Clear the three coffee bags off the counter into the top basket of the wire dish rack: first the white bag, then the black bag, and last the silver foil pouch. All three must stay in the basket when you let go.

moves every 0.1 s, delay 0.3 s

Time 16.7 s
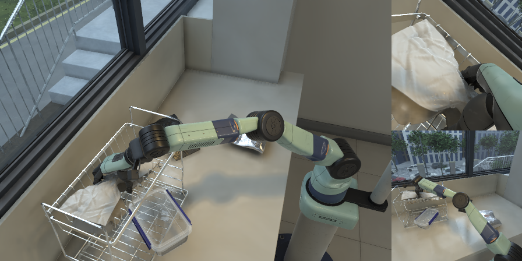C543 R433703408486599496402487517088t515496624i521602624m504597626r487598622l472598606e552677448

R509450517499498503500t499484488
R511448527500496503500t498491491i500499500r500506495l499505494
R512449537500495503500t499498496i500499501
R513455544500494502500
R513461550501493500500
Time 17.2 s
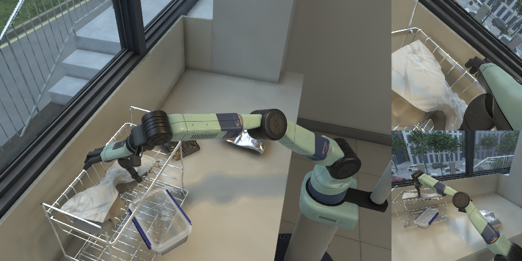C543 R435687412483598494403484516096t515465608i521631606m504630608r487627607l470623586e555673448

R512466555501493499500
R512471558502492499500
R512478561502492499500
R512484562502492499500
R511491564502492498500
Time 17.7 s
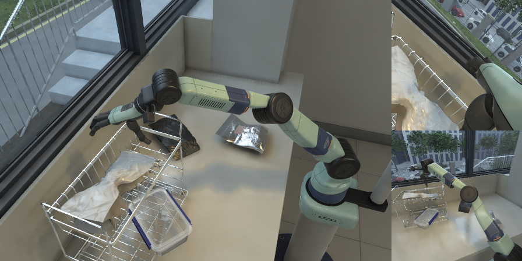C543 R441667435482598494402482505096t515464606i521630607m504631608r487631604l469625583e560666461

R510497564502491498500e505503537
R509504565502491498500
R508511564502490497500
R507518563502490497500
R506524560502490497500
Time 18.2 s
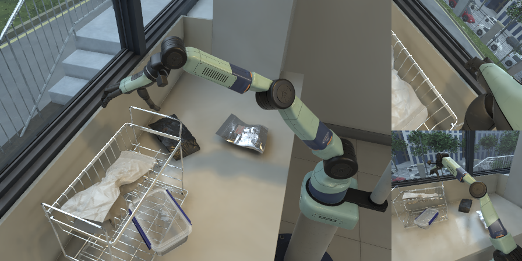C543 R446663459484599495402484493096t515464606i521630607m504631608r487631604l469625583e564664477

R506530558502491497500
R507536554502491496500
R508542549502491495500
R511547544502490495500
R513551539501491495500e513515540
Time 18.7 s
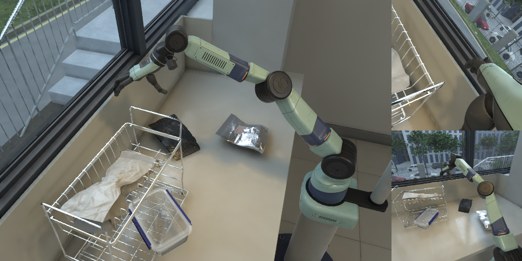C543 R450674489490599496403489476096t515464606i521630607m504631608r487631604l469625583e566669492

R515552537501491496500
R516554534501491497500
R517554533501491498500
R517556532501492498500
R517556530501493498500
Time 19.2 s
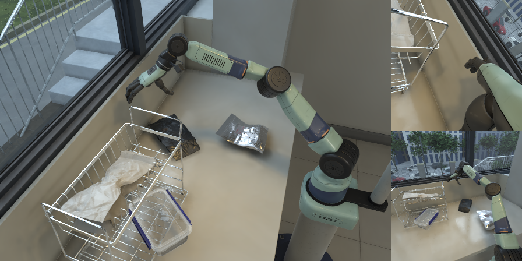C543 R456694505497600497407496464096t515464606i521630607m504631608r487631604l469625583e573675509

R517557530501493499500
R517556529501493499500e517521530
R517557528501494499500e516524529
R517558526501495499500
R516559525501496500500
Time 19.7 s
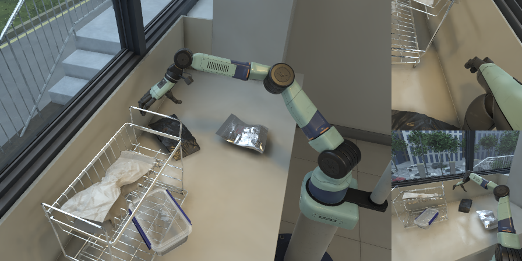C543 R464718518499600499412499453096t515464606i521630607m504631608r487631604l469625583e581682523

R514557521500497500500
R510551516
R506539510
R503522505
hold
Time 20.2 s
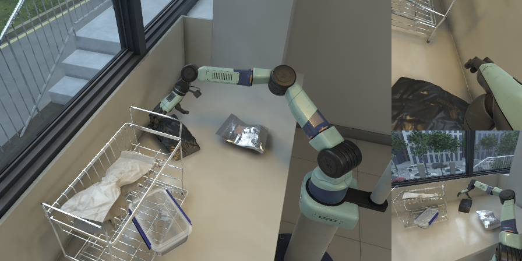C543 R471744529500600500415500447096t515464606i521630607m504631608r487631604l469625583e587692533

hold
hold
R500512499
R500524499
R500534499e499516506
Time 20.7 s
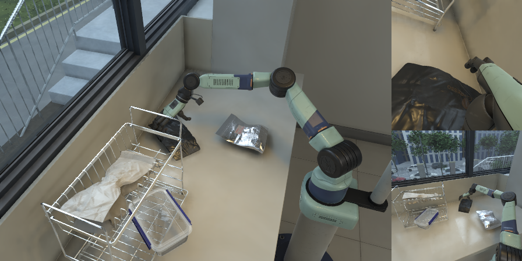C543 R472751531500600500415500447096t515464606i521630607m504631608r487631604l469625583e588694535

R500534499e499518506
R499532499
R500529499
R500519500
R500510500
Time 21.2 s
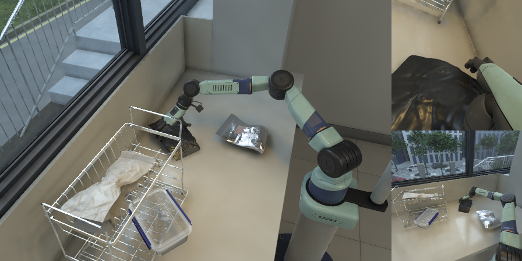C543 R472764530500600499415500447096t515464606i521630607m504631608r487631604l469625583e587700537

Rt501500501
hold
hold
Rt500503503i500495504m500496503r500497503l501497504
Rt500510509i500487510m500488510r500488510l503490511
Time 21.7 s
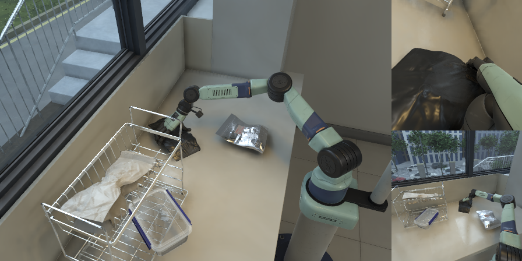C543 R472768530500600500415500447096t515464606i521630607m504630608r487631604l469625583e587702537

Rt500512510i500487510m500488510l502490511
Rt500511508i500487509m500488509r500488509l501489510
Rt500509505i500487508m500488508r500487508l500488509
Ri500488507m500488507r500488507l501489508
Rt500506503i500488506m500488504r500487505l501489507
Rt500506503i500487504m500487502r500488502l501490506
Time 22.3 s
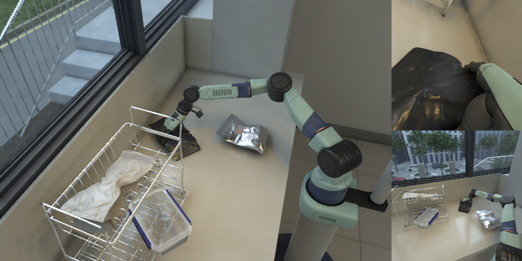C543 R472768530500600500415500447096t515475616i521615619m504615621r487615617l471612597e587702537

Rt500508505i500488503m500489501r500490501
Rt500510505i500491501m500487500r500487500
Rt500514505i500493500m500490500r500495500l500497502
Rt500516504m500495500r500495500
Rt500503501i500494500m500496500r500496500l500497502
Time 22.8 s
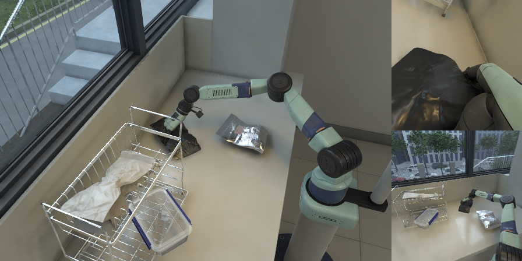C543 R472768530500600500415500447096t515482621i521598625m504597625r487597622l473600604e587702537

Rt500506502i500493501m500495500r500490500l500489504
Rt500522505i500485501m500490500r500490500l500487504
Rt501541505i500479500m500487499r500493500
R500500500t501546501i500478498m500488498
R500494499t501539497i500482497m500490498r500496500l500494501
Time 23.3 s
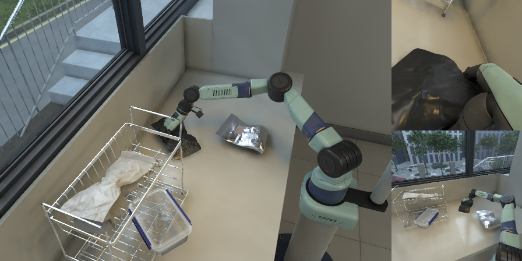C543 R472768530500600500415500447077t516495625i521586626m504587625r488586621l472590608e587702537

R500485499t501527494i500487497m500492499r500493500l500492500
R500471497t500511496i500493499r500492500l500491500
R501458496t500514493i500479497m500479499r500482500l501482500
R502446493499502501500t499506496i500484499m500483500r500476500l501476500
R502438492499503501500t499502498i500489499m500488500e509470492
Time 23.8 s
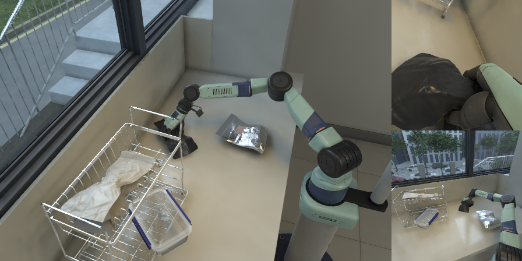C543 R472764530500600500415500447028t517529625i520570624m504573623r488579622l472582609e587700537

R503433490499504501500t498499500i500497500m500496500r500488499l501487500e510469490
R503433488498505501500t498500500e509470489
R503450491t498501500i500499500m500500501
R501473495m500499501r500497500l501496499
Rt498503500r500497500
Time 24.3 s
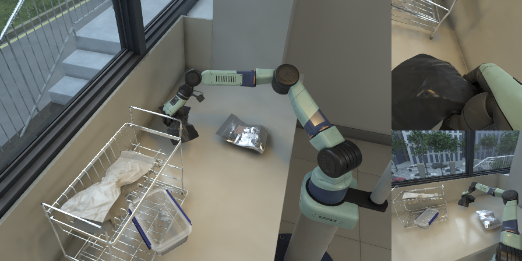C543 R473738526498600498413498451021t517522624i520559625m504558624r487557622l472559610e591687533

R500499499500500500500r500497500l501496499
R500500500i501498501r500497499
Rm500499500
Rm500498500r500497499l500497500
Rt499506499r501497500l500496500
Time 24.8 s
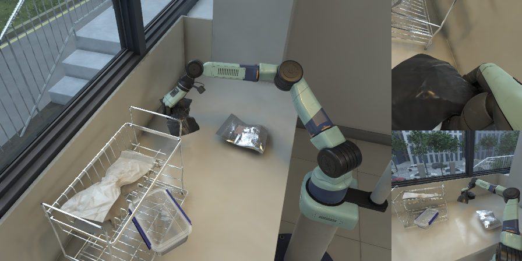C543 R473731525498600498412497452024t516519625i521559625m504557625r487555622l472557609e592684531

Ri500498499r501496500
R500496499m500498499
R501477495500502501500
R502455490499504502500m500499500
R502438486498506502500
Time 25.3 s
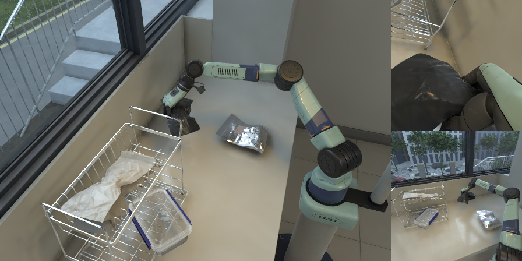C543 R473731525498600498412497452023t517519625i521558625m504556625r488552623l471554610e592684531

R502434484498507502500
R502433482498507502500e505474482
R502433480498507503500
R501434479497507503500
R500435477497508503500
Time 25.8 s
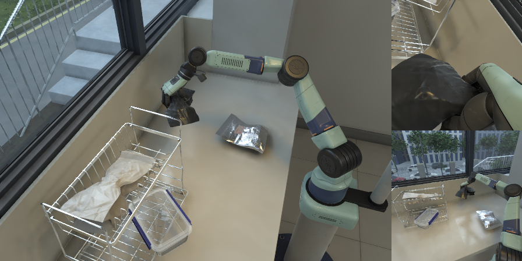C543 R474707519494600496409493460022t517519625i521558625m504556626r488552623l471554610e594672525

R498436474498508503500
R497438470498508503500
R494442466498508503500
R492446460498508503500
R488453453498508504500e487486469
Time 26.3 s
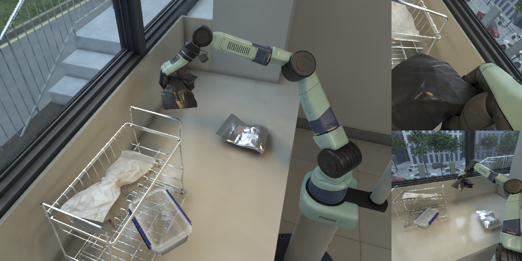C543 R473679509489599493405487471022t517519625i521558625m504556626r488552623l471554610e594662514

R486460447498508504500e487488469
R484468443498509504500e487489468
R484472439498509504500
R485474438498509504500
R486474437499508504500
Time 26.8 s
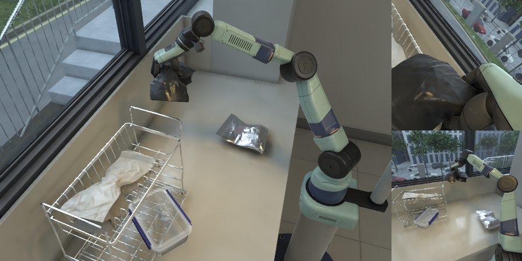C543 R467659488483598491403482484022t517519625i521558625m504556626r488552623l472554610e588656500

R487476437499508504500
R486478436499508504500
R484483436499508504500
R481489435499508504500
R478498436499508504500
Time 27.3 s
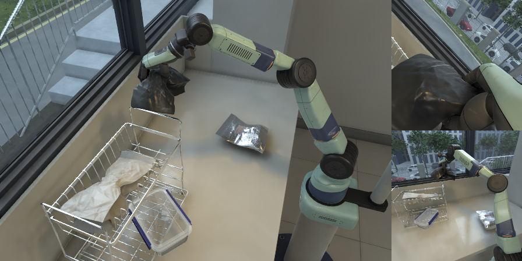C543 R460648461476597492403476497022t517519625i521558625m504556626r488552623l472554610e581652483

R475506438499508505500e474514456
R472516441499507505500
R469524444499507505500
R468532449499506505500
R467537453499506505500
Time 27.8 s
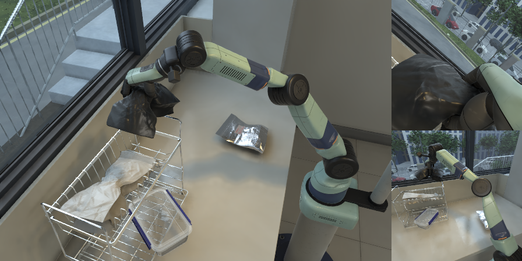C543 R450647434469595494405470509022t517519625i521558625m504556626r488552623l472554610e570657463

R468542458499506505500
R468547460499505505500
R471551464499505504500
R473553468500504503500
R478551474500503501500
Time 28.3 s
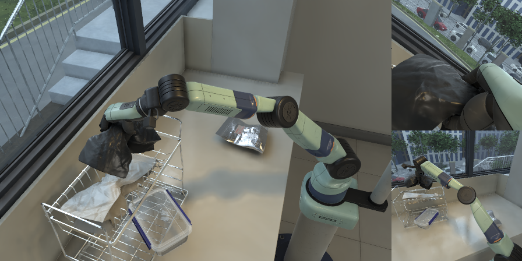C543 R435664414462592495409463518022t517519625i521558625m504556626r488551623l472554610e560667448

R483546480500502500500
R488538486500501499500
R492531490501501498500
R495524494
R498517496500500498500
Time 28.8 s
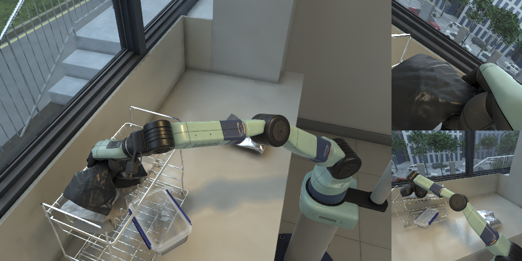C543 R425685403460592497410462522022t517519625i521558625m504556626r488551623l472554610e554676440

R499510499500500499500
hold
hold
hold
hold
